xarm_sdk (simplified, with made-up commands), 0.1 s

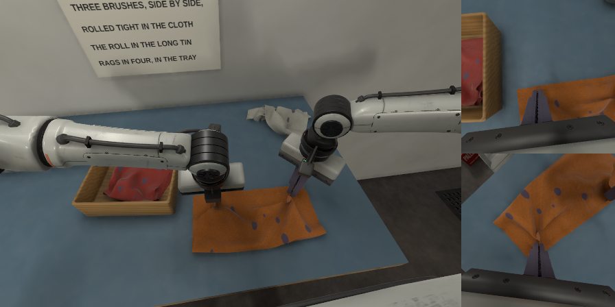R 399 -235 22, 1 3 -100, 77 64 2, 3. L 415 -17 26, 24 -1 -97, -7 -100 -1, 2. Base. Head -10 50. Camera 146 -14 520, 63 -11 -76, -18 -98 0
right.set_servo_cartesian([398.9, -234.9, 22.0, 178.6, -1.1, 129.7])
right.set_gripper_position(17)
left.set_servo_cartesian([415.4, -17.4, 26.3, -179.3, -14.1, -4.2])
left.set_gripper_position(16)
base.move(0.0, 0.0, 0.0)
head.move(-10.1, 49.9)

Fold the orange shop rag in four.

right.set_servo_cartesian([399.9, -234.8, 17.0, 179.4, -0.4, 129.7])
right.set_gripper_position(26)
left.set_servo_cartesian([416.4, -17.6, 19.3, -179.3, -14.1, -4.1])
left.set_gripper_position(24)
head.move(-10.2, 49.9)
